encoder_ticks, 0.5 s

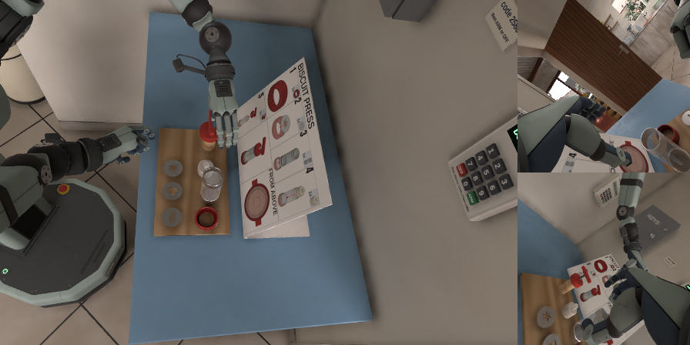R joints 117 9 61 126 12 44 -53, 390 139 201, 32 36 -88, 44 77 47, 42, tips 13 2 99, 12 77 100, 5 37 62, -8 34 55. L joints 144 42 1 99 -33 -27 -68, 544 223 256, 24 -35 -91, -50 76 -42, 74, tips 13 4 104, 18 -82 105, 3 -83 105, -10 -84 102. Torso joints 772. Base. Camera 642 -188 917, 2 48 -88, 92 32 20
3384,2148,2739,3486,2188,2553,1443,42,13,2,99,12,77,100,5,37,62,-8,34,55,3690,2530,2056,3170,1678,1737,1273,74,13,4,104,18,-82,105,3,-83,105,-10,-84,102,772,0,0,2048

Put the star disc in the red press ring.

3383,2155,2735,3492,2181,2554,1435,42,13,2,99,13,77,99,5,37,63,-9,34,55,3691,2526,2058,3173,1681,1742,1275,74,13,4,104,18,-83,105,3,-83,105,-11,-83,102,772,-2,33,2027
